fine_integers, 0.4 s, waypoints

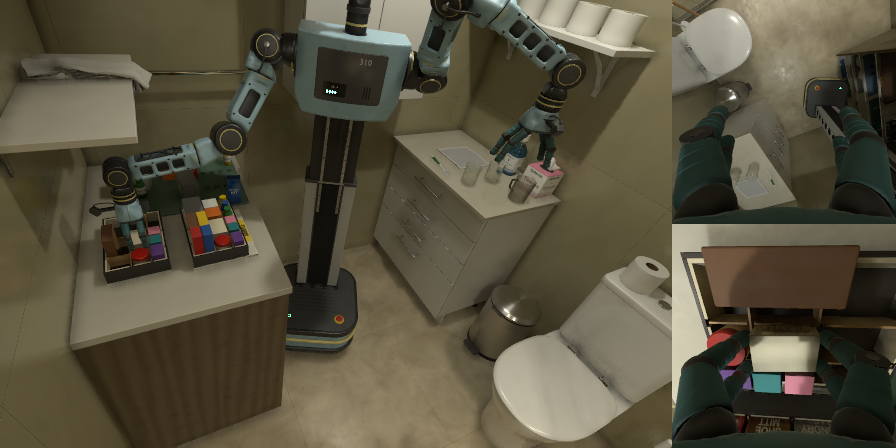R 367 -588 71, 5 3 -100, -89 -46 -6, 68, tips 19 -41 131, 19 43 131, -19 43 131, -19 -42 131. L 326 464 461, 0 0 -100, 0 -100 0, 112, tips 19 66 131, 19 -66 131, -19 -66 131, -19 66 131. Base. Camera 1164 -81 863, -77 8 -64, 0 99 13
36717,-58804,7101,-26367,16053,-397,6802,1882,-4120,13084,1857,4302,13083,-1857,4259,13098,-1857,-4179,13102,32582,46417,46111,31413,-7,-36,11170,1858,6606,13106,1857,-6613,13102,-1857,-6612,13102,-1857,6610,13103,0,0,0

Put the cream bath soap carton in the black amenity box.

36707,-58805,6997,-26367,16052,-397,7009,1782,-4120,13084,1857,4802,13083,-1857,4860,13098,-1857,-4278,13102,32579,46423,46115,31414,-7,-20,11170,1858,6606,13106,1857,-6613,13102,-1857,-6612,13102,-1857,6610,13103,-2,-3,0
